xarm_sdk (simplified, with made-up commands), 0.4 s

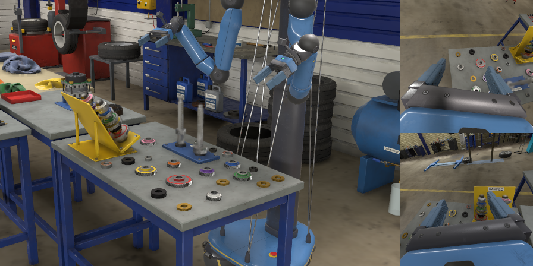R 460 -357 493, 91 28 -31, 30 -95 0, 94. L 430 364 430, 77 -24 -59, -30 -95 0, 94. Base. Camera 1769 1695 815, -59 -75 -30, -79 62 1
right.set_servo_cartesian([460.0, -357.0, 493.4, -179.8, -71.8, 17.2])
right.set_gripper_position(850)
left.set_servo_cartesian([429.8, 364.2, 430.3, -179.9, -54.0, -17.6])
left.set_gripper_position(850)
base.move(0.0, 0.0, 0.0)

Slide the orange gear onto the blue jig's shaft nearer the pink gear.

right.set_servo_cartesian([459.4, -356.5, 493.8, -179.9, -71.9, 17.3])
left.set_servo_cartesian([444.4, 322.0, 393.0, -187.1, -53.2, -21.2])
left.set_gripper_position(571)
base.move(0.0, 0.2, 0.0)
